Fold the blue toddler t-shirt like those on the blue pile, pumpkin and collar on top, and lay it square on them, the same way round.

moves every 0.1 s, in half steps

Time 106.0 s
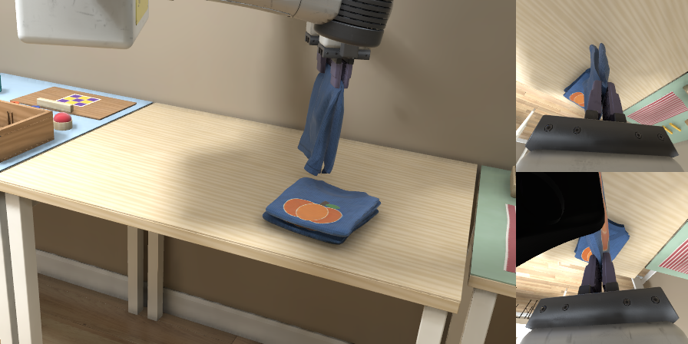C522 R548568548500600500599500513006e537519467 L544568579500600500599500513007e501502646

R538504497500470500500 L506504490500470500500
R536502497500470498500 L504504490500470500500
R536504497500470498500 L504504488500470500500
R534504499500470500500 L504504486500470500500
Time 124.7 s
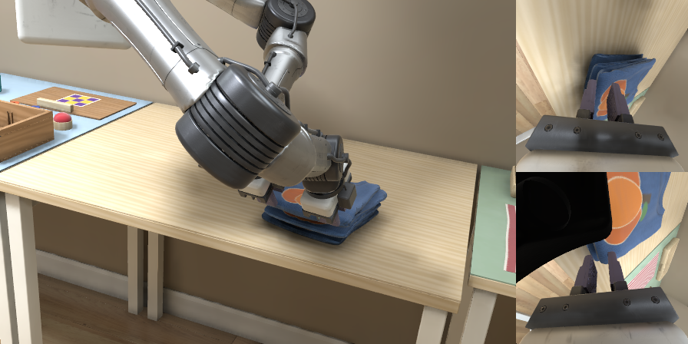C522 R543612489528580553538440570021e499543396 L515612504529579554537439570021e518540551

R498472484480500510500 L490474490480500512500
R504468488476500513500 L488468496476500513500
R510464490476500513540e534462511 L486464502476500513540
R508472492484500508540 L488468508482500510540
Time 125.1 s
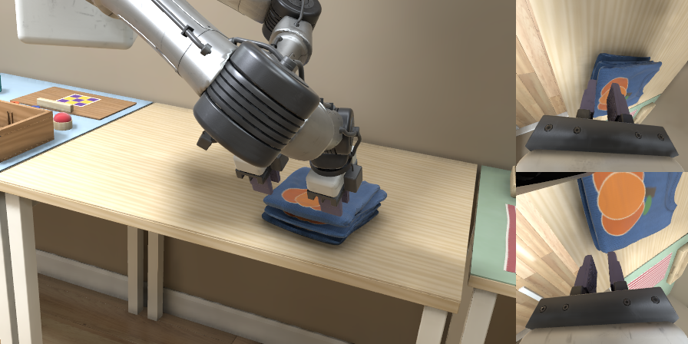C522 R543606486522588542542453578021e504536397 L513606503522588542541453578021e521537559

R504484492490500506540 L490474514488502508540
R500492490492500506540 L486476520488504508540e513482542
R504488492492498504540 L487472528486506508540
R506486490492498504540 L487466534484506510540
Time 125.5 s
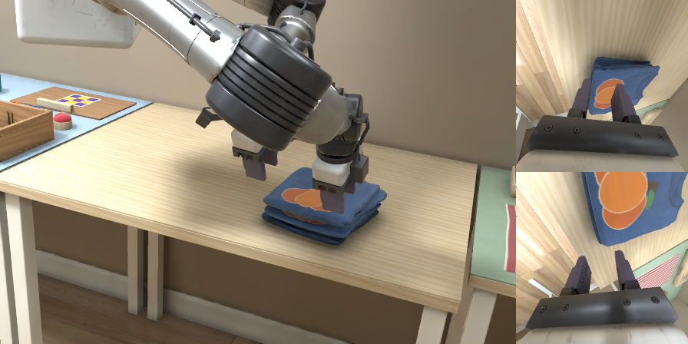C522 R545602484518592534544462581045e506533397 L510599507517594530546465581040e524534569

R506484488490500504540 L485466538482506512540
R506482486490502506540 L485468542482506514540
R506480484488500506500 L489470548482508514536
R508480482488500506500 L493476554484510512500
